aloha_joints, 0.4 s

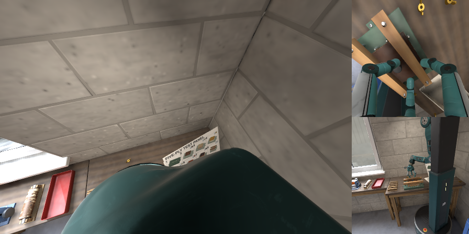R joints -19 -16 109 31 -82 105, 281 111 126, 5 -12 -99, 4 -99 12, 53, tips 0 -35 153, 30 17 153, -30 17 153. Torso joints 835. Base. Camera 83 -47 968, 41 -37 -83, -66 -75 0
[-0.339, -0.275, 1.909, 0.543, -1.433, 1.829, 0.36, 0.000, -0.035, 0.153, 0.030, 0.017, 0.153, -0.030, 0.017, 0.153, 0.835, 0.000, 0.000, 0.000]

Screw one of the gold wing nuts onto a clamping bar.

[-0.231, -0.049, 1.600, 0.643, -1.418, 1.774, 0.26, 0.000, -0.027, 0.150, 0.022, 0.013, 0.151, -0.021, 0.012, 0.150, 0.835, 0.000, 0.000, 0.000]
